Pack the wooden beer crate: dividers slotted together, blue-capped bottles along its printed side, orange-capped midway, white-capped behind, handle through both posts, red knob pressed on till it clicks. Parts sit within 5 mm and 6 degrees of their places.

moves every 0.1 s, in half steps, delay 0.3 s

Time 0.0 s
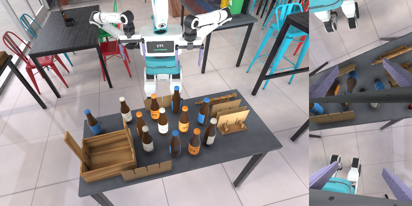C547 R454660507500600500400500507128e396609552 L541664485500600500600500493128e597611532

hold
R500496500 L500496500
R500486500e500486500 L500486500e500486500
R500474500e500472500 L500474500e500472500
R500464500e500462500 L500464500e500462500
R500454500e502458499 L500454500e498458501
R500448500e503456501 L500446500e498456501
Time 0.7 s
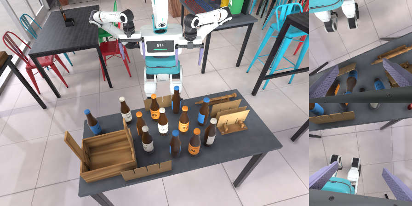C547 R454658507500600500400500507128e396608552 L541662485500600500600500493128e597610532

R500452500e502458499 L500452500e500458500
R500458500e500460500 L500460500e500460500
R500462500e500460500 L500462500e500460500
R500460500e500460500 L500460500e500460500
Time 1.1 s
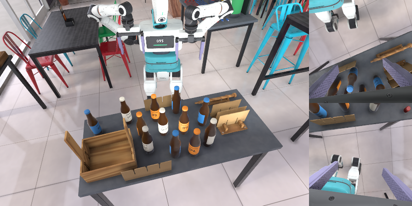C547 R454648507500600500400500507128e396599552 L541651485500600500600500493128e597601532

R500460500e500460500 L500460500e500460500
R500460500e500460500 L500460500e500460500
R500462500e500460500 L500462500e500460500
R500462500e500460500 L500462500e502460499
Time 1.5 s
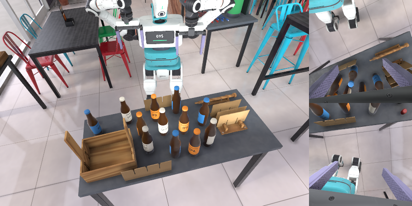C547 R454639507500600500400500507128e396590552 L541642485500600500600500493128e597592532

R500460500e500460500 L500460500e500460500
R500460500e500460500 L500460500e500460500
R500462500e500460500 L500462500e500460500
R500468500e497462499 L500468500e502462499
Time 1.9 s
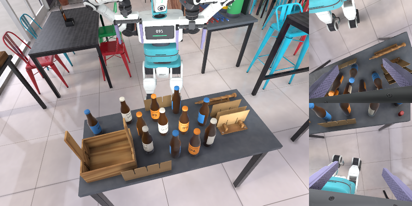C547 R454630507500600500400500507128e396581552 L541634485500600500600500493128e597583532

R500478500e496468500 L500478500e504468498
hold
hold
hold
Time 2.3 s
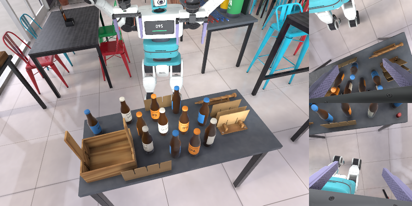C547 R454622507500600500400500507128e396573552 L541626485500600500600500493128e597574532

hold
hold
hold
B501500495
B502500487
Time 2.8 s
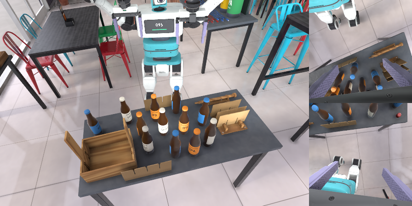C547 R454622507500600500400500507128e396571552 L541625485500600500600500493128e597573532

B503500478
R498500501 B504500470
B506500461
L497500499 B507500453
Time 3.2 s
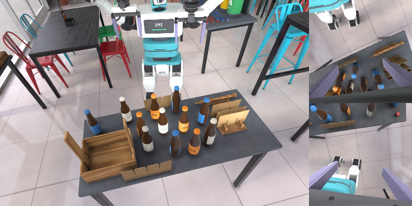C547 R452622508500600500400500509128e395571554 L538625484500600500600500491128e596573530

B508499446
B509499439
R498500501 B510499434
B511500429
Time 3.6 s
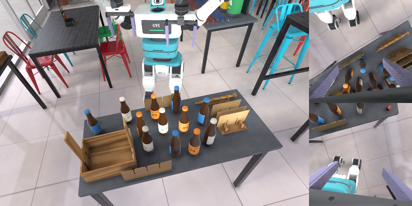C547 R442622512500600500402500522128e392571564 L524625477500600500598500478128e589573517

B511500425
B511499422
B512499421
B512499420
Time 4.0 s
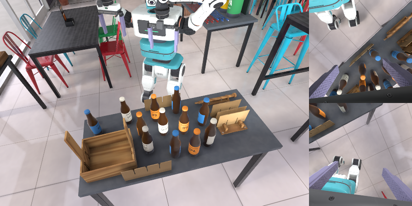C547 R427622522500600500409500542128e388571582 L499625470500600500591500458128e572572497

B512499420
B512499421
B511499423
B510499427
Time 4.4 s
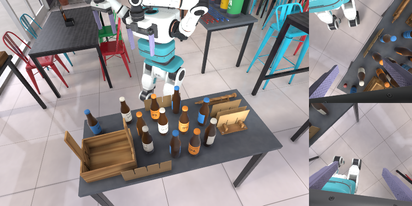C547 R412622537500600500422500562128e389571604 L470625469500600500578500437128e547572477

B510499431
B510500436
B509500442
B507500449
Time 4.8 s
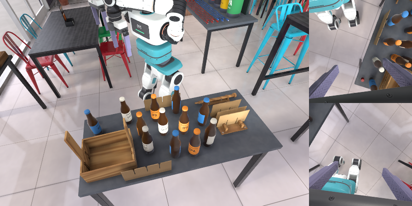C547 R402622554500600500438500579128e395571625 L442625475500600500562500421128e519572465

B506500457
B505500465
B504500473
L502500499 B503500481
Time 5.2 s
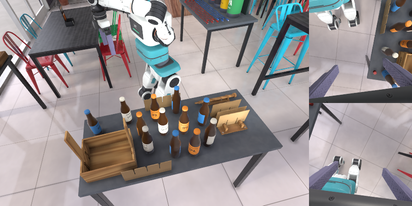C547 R397622568500600500453500588128e403571640 L423625483500600500547500412128e496572460

B502500491
R501498497 B502500501
L501500497 B506500511
B513500520
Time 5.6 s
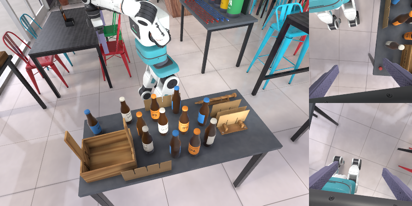C547 R395622574500600500459500591128e408571646 L416625487500600500541500409128e484572459

R497502499 B519500530
R496502497 B525501540
B530501549
L501500497 B535502556
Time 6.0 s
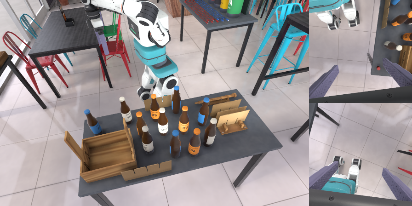C547 R392622568500600500456500590128e403571643 L416625482500600500544500410128e485573457

B539502563
B543503569
R501500497 L502500499 B545503573
B547503576
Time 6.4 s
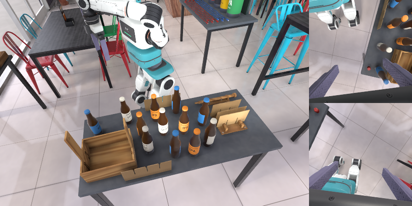C547 R381622547500600500442500582128e382571623 L419625466500600500558500418128e490573452

L502500499 B548503579
B549504579
B548504578
B547503576
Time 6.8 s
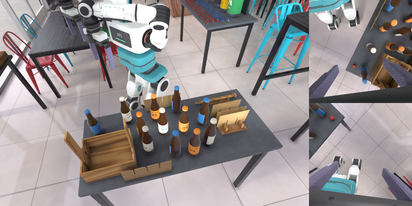C547 R372622513500600500425500566128e356571589 L427625442500600500575500434128e499573445

B544503572
B541503567
B538502562
B534502555
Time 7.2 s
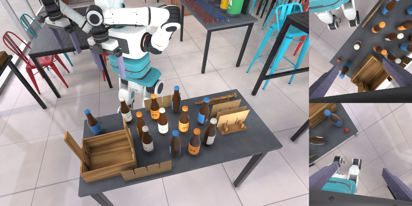C547 R370622476500600500412500547128e337571545 L441625420500600500588500453128e510573441

B529501547
R499500503 B523501538
L499500503 B517500528
B511500518
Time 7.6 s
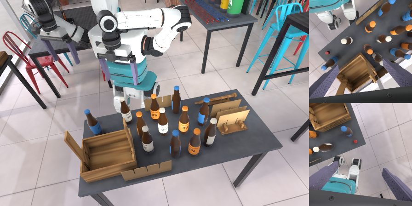C547 R375622448500600500405500530128e330571509 L454625406500600500595500470128e520573439

L498500501 B505500508
L498498501
R499500503
hold
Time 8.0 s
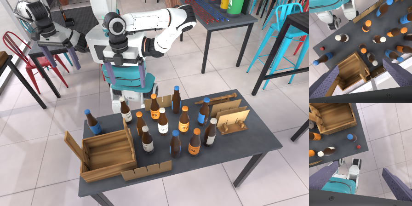C547 R379622437500600500403500522128e329571491 L461625401500600500597500477128e524573439

hold
hold
hold
L502518481501482502460
